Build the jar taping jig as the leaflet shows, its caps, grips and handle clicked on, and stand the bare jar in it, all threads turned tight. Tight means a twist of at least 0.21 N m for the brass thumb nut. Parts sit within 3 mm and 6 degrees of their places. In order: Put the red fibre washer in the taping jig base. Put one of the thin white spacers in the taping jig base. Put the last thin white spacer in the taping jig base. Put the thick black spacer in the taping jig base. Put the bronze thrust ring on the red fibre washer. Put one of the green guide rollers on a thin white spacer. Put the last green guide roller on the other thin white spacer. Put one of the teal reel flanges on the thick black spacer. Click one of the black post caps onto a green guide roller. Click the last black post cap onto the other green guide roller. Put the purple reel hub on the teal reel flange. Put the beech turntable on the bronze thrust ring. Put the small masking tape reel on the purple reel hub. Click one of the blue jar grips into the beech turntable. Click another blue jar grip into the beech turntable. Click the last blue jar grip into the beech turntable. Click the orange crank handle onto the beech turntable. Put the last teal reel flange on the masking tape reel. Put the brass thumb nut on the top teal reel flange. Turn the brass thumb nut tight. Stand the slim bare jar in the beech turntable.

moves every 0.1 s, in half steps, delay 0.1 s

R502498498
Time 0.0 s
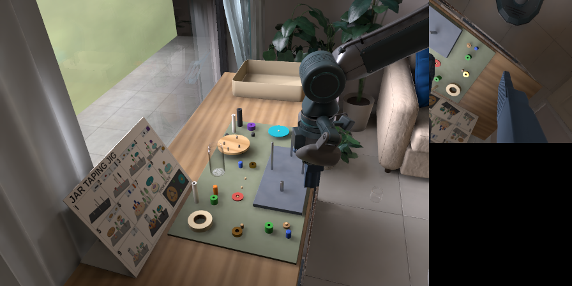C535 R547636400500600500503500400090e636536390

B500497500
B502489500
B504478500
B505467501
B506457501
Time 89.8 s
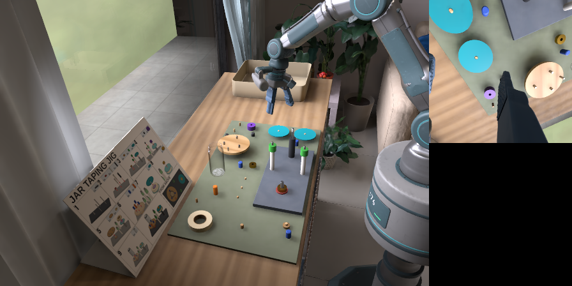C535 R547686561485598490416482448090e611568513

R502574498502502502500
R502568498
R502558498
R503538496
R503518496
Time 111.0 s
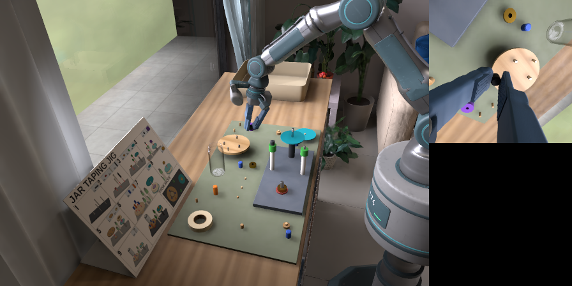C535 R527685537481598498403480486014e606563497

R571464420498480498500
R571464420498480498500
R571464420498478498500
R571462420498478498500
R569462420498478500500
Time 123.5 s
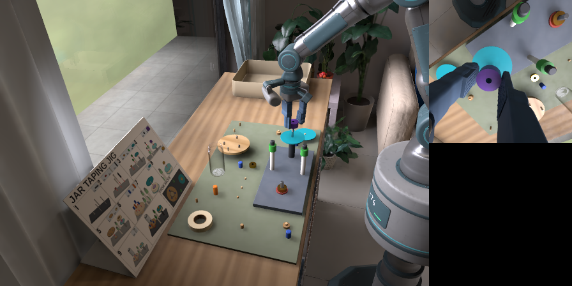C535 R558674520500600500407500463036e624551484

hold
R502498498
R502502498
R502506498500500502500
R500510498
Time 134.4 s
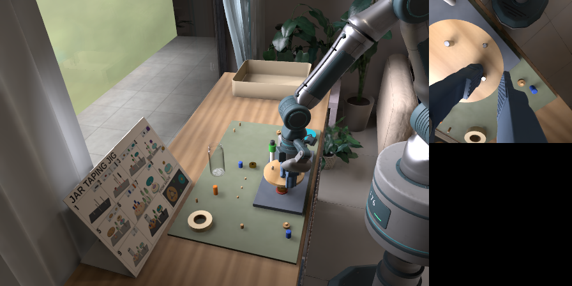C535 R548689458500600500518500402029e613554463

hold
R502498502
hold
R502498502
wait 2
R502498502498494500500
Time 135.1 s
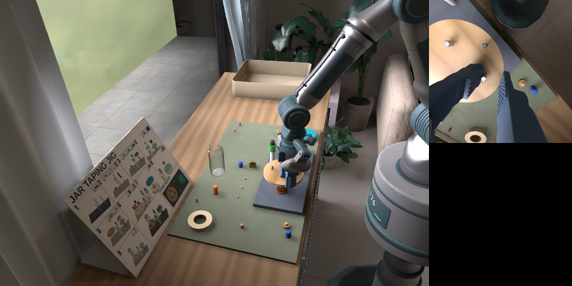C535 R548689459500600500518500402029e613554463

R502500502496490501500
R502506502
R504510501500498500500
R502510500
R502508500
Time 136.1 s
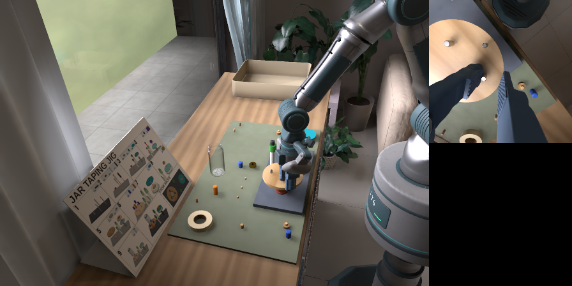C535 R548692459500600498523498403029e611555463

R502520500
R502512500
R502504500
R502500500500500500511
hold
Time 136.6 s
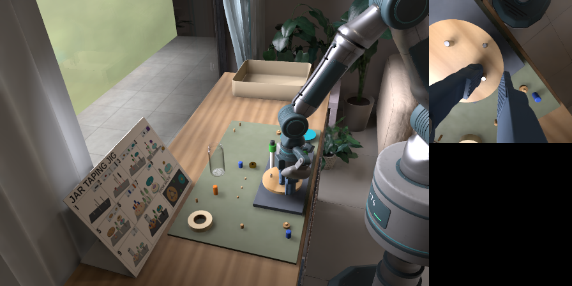C535 R548697459501600498523497403031e607557463

hold
hold
R502496500
R502480498
R497464493498500500540
R470464485498500500540
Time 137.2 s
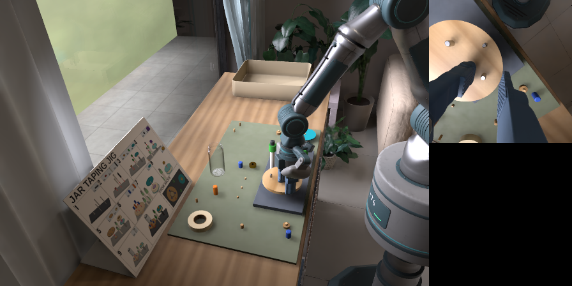C535 R548695459501600498523498403040e609556463

R437476476498500500540
R412498470496500499540
R400512466494502499520
R398518466
R398520466496502499500
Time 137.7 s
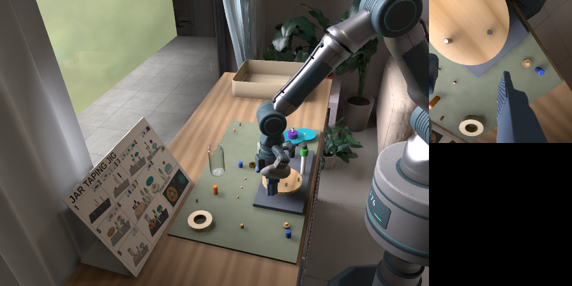C535 R530692452502600495522494403087e600562461

R398520466494502501500
R398520466
R398518466496500501500
R398518466496502501500
R398520466494502501500
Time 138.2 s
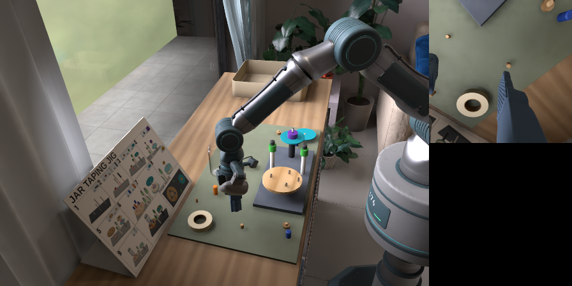C535 R499698442503600491521491403087e576585456

R402520468494502501500
R423524476
R450528484
R477522492
R494512497498500502500
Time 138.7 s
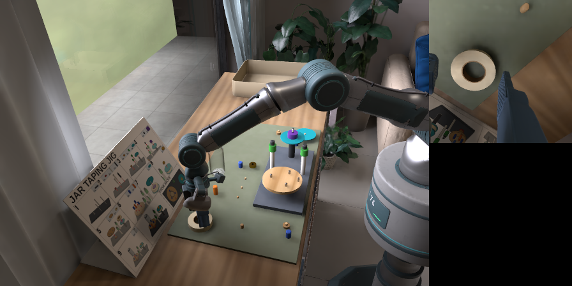C535 R479705436504599488520488403087e565605454

R502504500
hold
hold
hold
R502512502
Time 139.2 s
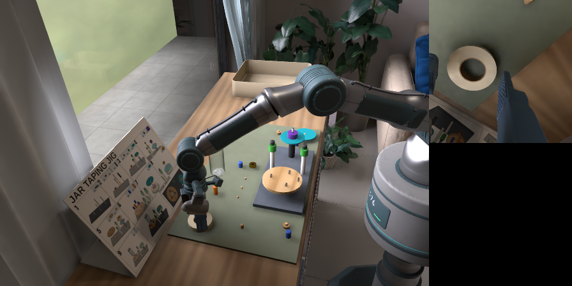C535 R479706436503599487520487403087e565605454

R502524502
R501526506
R501518508
R501510506
hold
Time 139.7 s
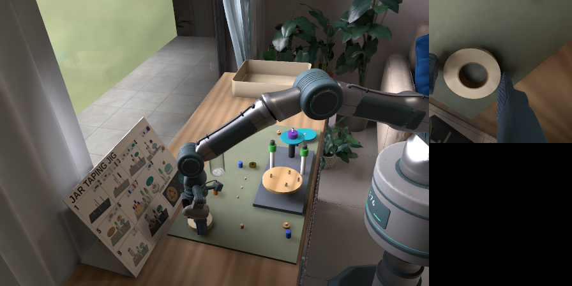C535 R478712437503599487520487403087e563608455

hold
R504496501500500502480
hold
hold
hold
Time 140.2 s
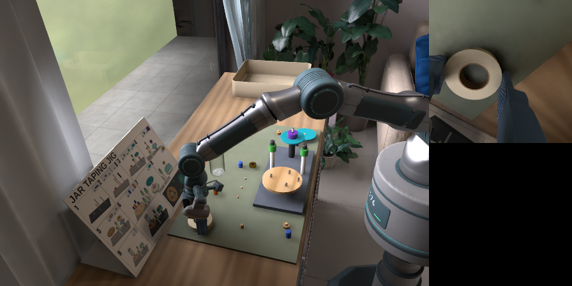C535 R478712437502599487520487403078e563608455

R502498500
hold
R502496500
R502486500
R504472501
R507450505
R514432512
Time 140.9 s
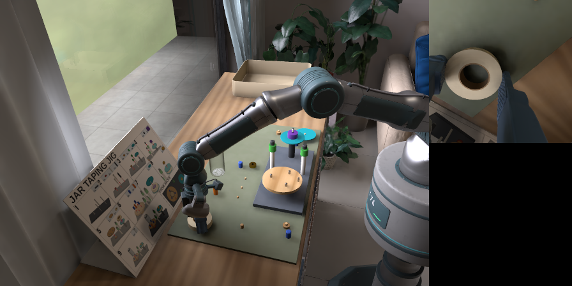C535 R478709437502599487520487403078e565604455

R532422529
R554426545
R570438560
R579454567
R582462572
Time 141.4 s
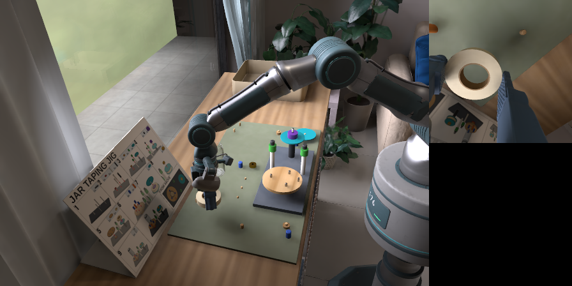C535 R491691447501599487520487403078e577583462

R582464572
R582464572
R580464571
R580462569
R582462570
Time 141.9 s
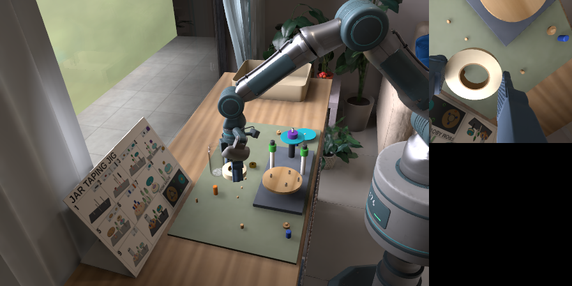C535 R512682466501599487520487403078e594566471

R582464572
R582464572
R580464569
R580462569
R580462569
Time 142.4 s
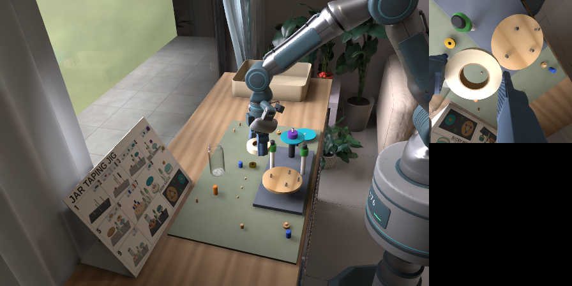C535 R534672485501599486520486403078e613555477

R580464569
R580464569
R580466569
R577478567
R570498560
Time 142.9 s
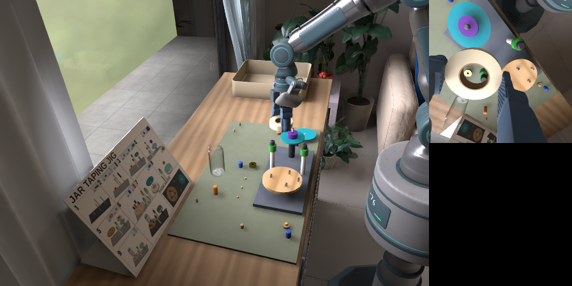C535 R555663504501599486520486403078e629549479

R548528542
R527554524
R511564510
R506558503
R504538499
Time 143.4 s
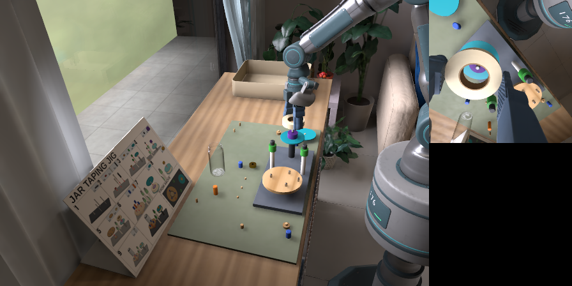C535 R564673512503599486520486403078e627550483

R502518498
R502504498
hold
hold
hold
hold
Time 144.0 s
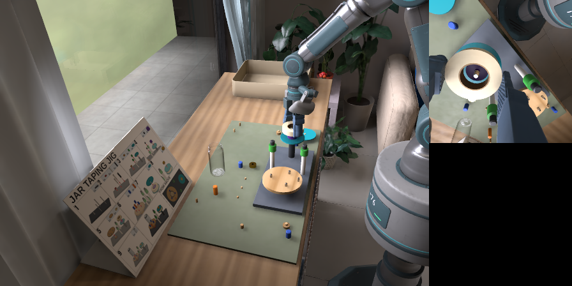C535 R564679512502599487520487403078e624551485

R503496496
hold
hold
R500498498
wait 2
R502500498502500500500
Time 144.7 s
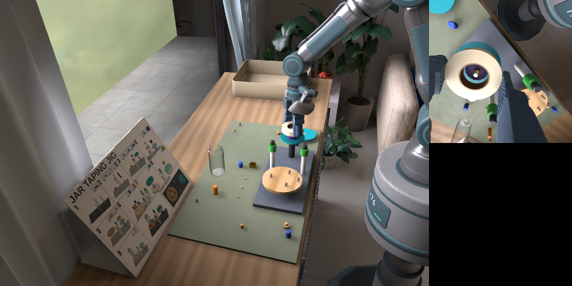C535 R564679512503599487520487403078e624551485

R502502498
R502506498
R502508498
R502510498
R502510498
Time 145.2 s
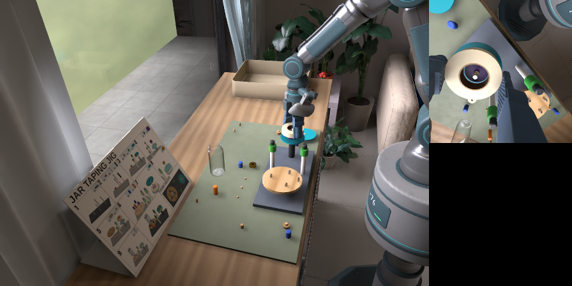C535 R564681512503599487520487403078e623552485

hold
hold
hold
R502506498
R502514498
R502514498
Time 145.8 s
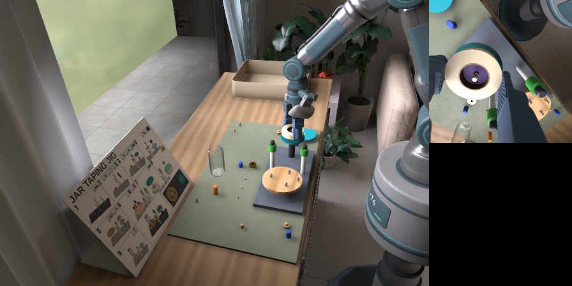C535 R564683512502599488520487403078e622552486

R502508498
R502504498502500502500
R503500496502500502510
R503498496500500500500
hold
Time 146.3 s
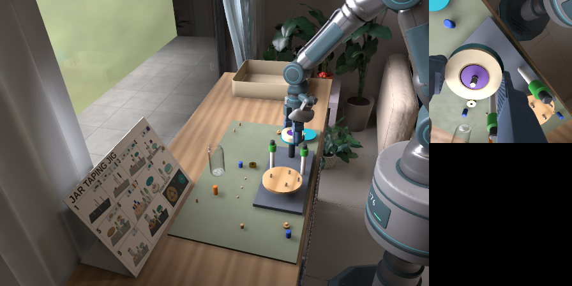C535 R564686512502599488520488403078e621553487

hold
R504494499
R505480495
R503462492500500500460
R503434494500500500460
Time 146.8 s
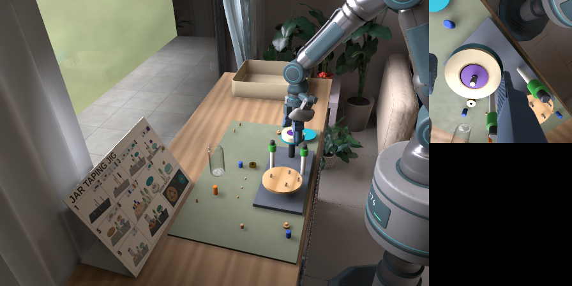C535 R564683512502599488520487403088e623552485

R501412496500500500460
R484410498502502500460
R464428498502504500473
R435470500504506501500
R417508501506508499500
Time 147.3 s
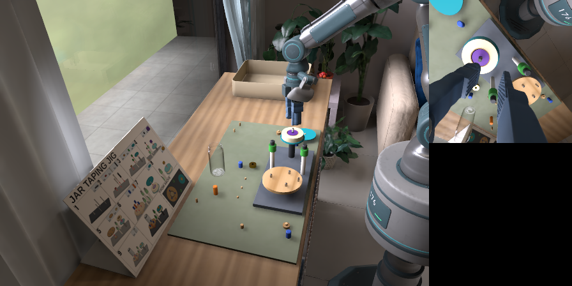C535 R559663511501599489518489402026e628549481

R407530500506508499500
R407538500506510501500
R407540500506510503500
R407540498506510503500
R407542498508508503500
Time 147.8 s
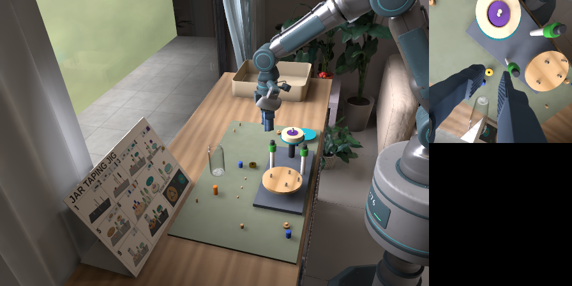C535 R533673512502600495510494401026e606560485

R411548498508508503500
R425562498506508503500
R445576500504506503500
R470580499
R488576498501502504500
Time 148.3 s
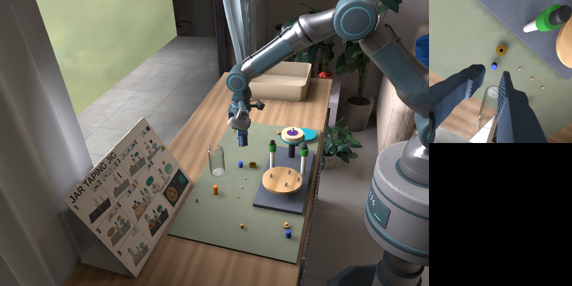C535 R514690512502600499503499400026e589574488

R498564498
R502552498
R502534498
R502518498
R500504498
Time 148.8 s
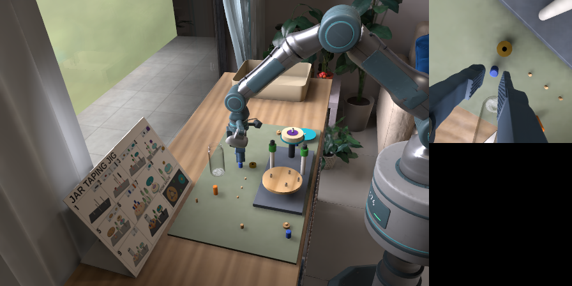C535 R513704512500600499503499400026e584579489

hold
hold
R502514498
R502530500
R502534502
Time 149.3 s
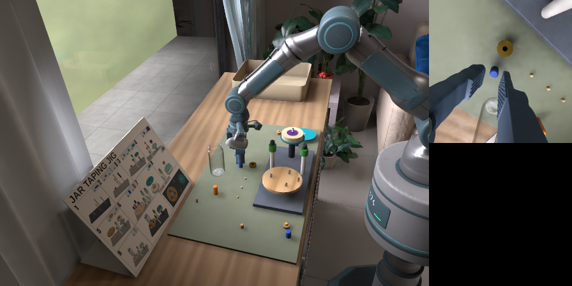C535 R513707512500600500503500400026e582581490

R501522504
R504510503
hold
hold
R502496498502500500481
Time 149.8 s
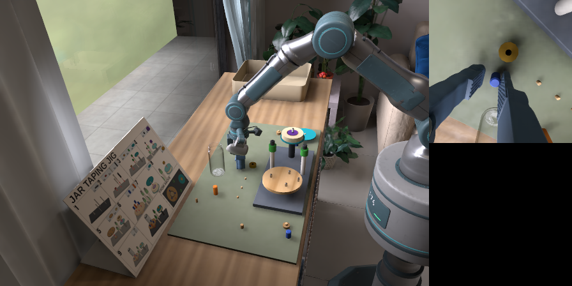C535 R513712513500600500503500400026e581583491

hold
R500498498500500500500
hold
R502498498
hold
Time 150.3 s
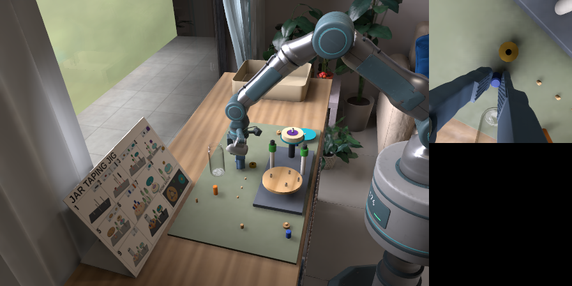C535 R513712513500600500503500400014e581583491

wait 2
R502494498
R502484498
R502472498
R505460495
R507450491500504500500
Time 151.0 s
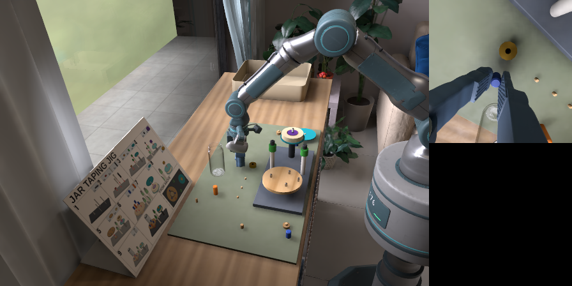C535 R513707513500600500503500400014e583580490

R516442474500516500500
R527442458500528500500
R532454448500534500500
R535470447498536498500
R533480446498536498500
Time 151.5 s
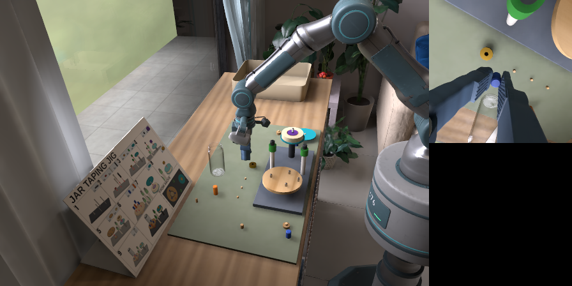C535 R519695503500600500478500402014e592570483

R533480446500536500500
R535480445500536500500
R535478447498536500500
R535480447498536500500
R535480447500536500500
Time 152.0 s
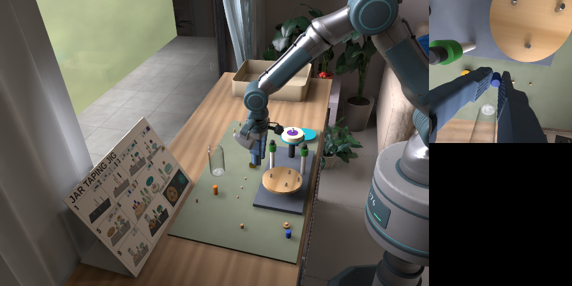C535 R528690488500600500446500416014e600562476

R535480447500536500500
R532482448498534500500
R524494461498526500500
R516508476498516498500
R508514489500508500500
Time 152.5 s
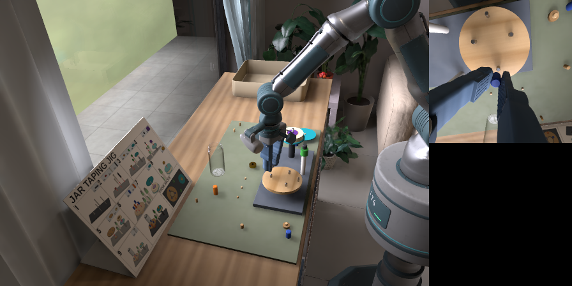C535 R534687477499600500427500432014e605558471

R505512497500502500500
hold
hold
hold
hold
R500500498498500502500
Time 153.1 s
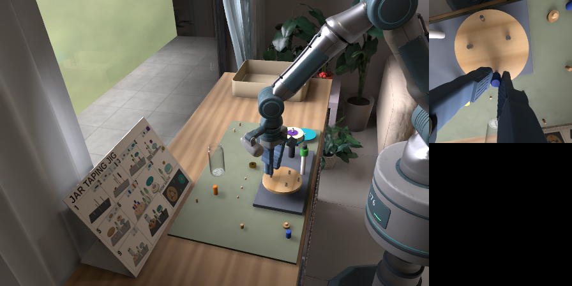C535 R535690477500600500425500433014e604559470

R502502498497500504500
R502506500
R502508500500500502500
R502510500
R502510498
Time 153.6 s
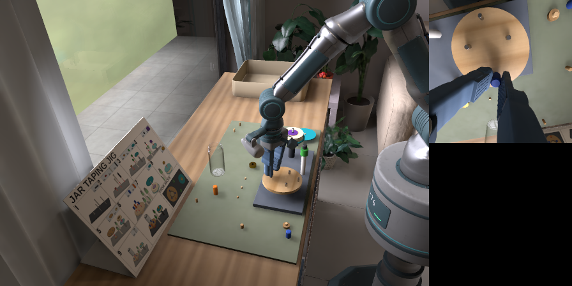C535 R535692477498600499425498434014e603559471

hold
hold
hold
R502504500
R502512500
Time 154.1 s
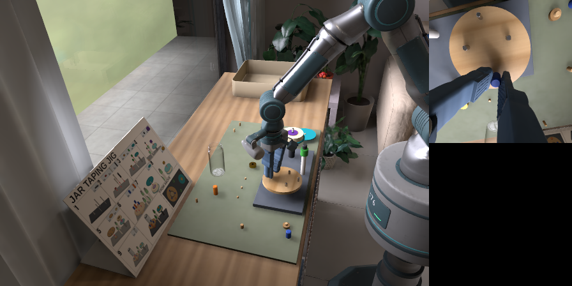C535 R535693477498600499425498434014e603560471

R502516500
R502514500
R504512499
R504508499
R504500499
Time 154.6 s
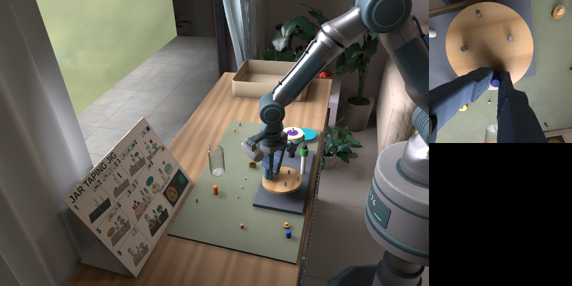C535 R535695477498600499425498434014e601561471

R504492499
R504490499
hold
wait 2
R502498500
R502500500500500500512
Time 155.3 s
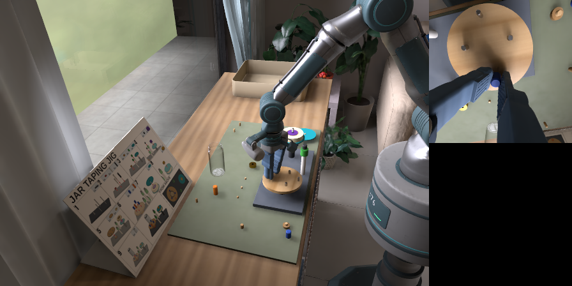C535 R535694477498600499425498434014e602560471

hold
R502498498
hold
R502494498
R500480498
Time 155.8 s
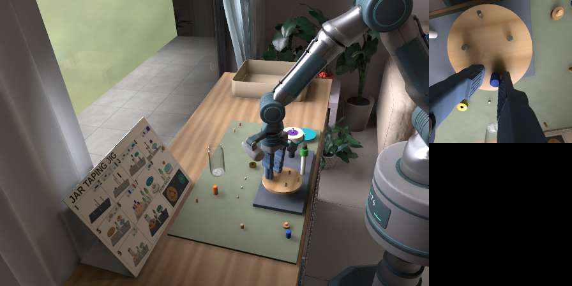C535 R535694477498600499425498434027e602560471

R498458498
R500430500500498500500
R507410507500492500500
R521418532500474500500
R536440556500454500500
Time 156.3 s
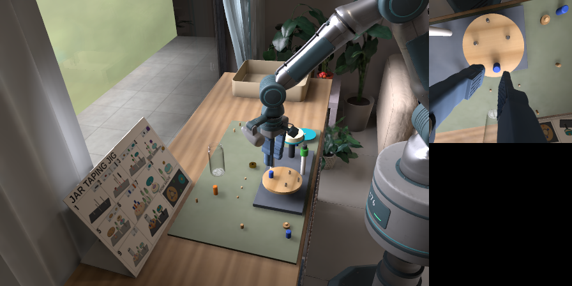C535 R536677479498600499432497427027e613554471

R545470574500440498500
R548490578502436498500
R548498580502434500500
R548498578502434500500
R550496579504434499500
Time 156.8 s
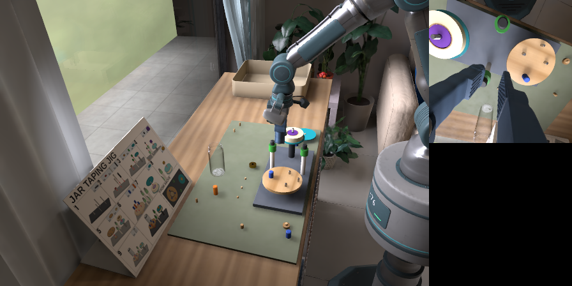C535 R548673500498600498484497401027e622551477

R550498579504434499500
R550498579502434498500
R548498580502434498500
R548498580504434501500
R548498578504434501500
